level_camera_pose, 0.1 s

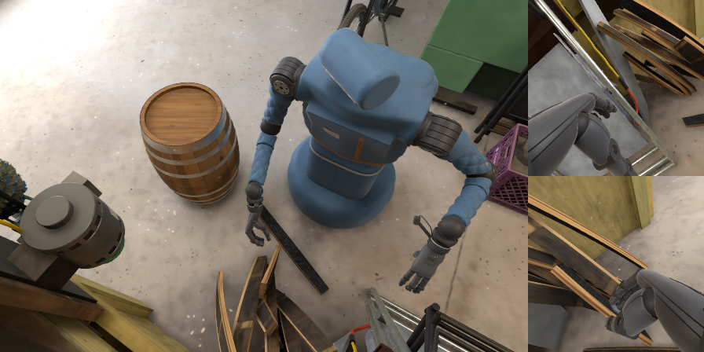R -36 1295 423, 62 52 -59, -77 52 -36, 20, tips 17 29 124, 25 65 125, 6 66 125, -14 66 121. L 475 1122 257, 0 100 0, 51 0 86, 96, tips 17 13 122, 29 -106 123, 6 -107 125, -18 -107 121. Camera 1618, -3 87 49, 100 3 0
R491824356562552441423552464020t500500500i500500500m500500500r500500500 L619781314500600500551500586096t500500500i500500500m500500500r500500500

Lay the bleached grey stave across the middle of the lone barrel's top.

R490828362561556444422550464033t500492500i500508500m500508500r499507500
